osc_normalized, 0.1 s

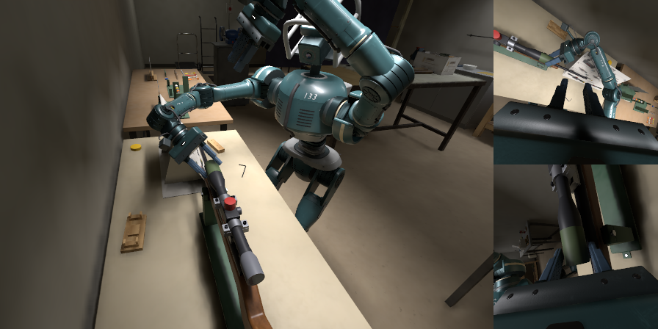R 533 30 215, -35 72 -60, 65 -28 -71, 48. L 454 32 509, 31 -41 -86, -22 -91 35, 30. Base. Camera 878 526 629, -59 -59 -55, -74 67 7

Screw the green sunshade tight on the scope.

[-0.003, 0.004, 0.002, -0.078, -0.171, 0.000, -0.03, 0.000, 0.000, 0.000, 0.000, 0.000, 0.000, 0.45, 0.000, 0.000, 0.000]
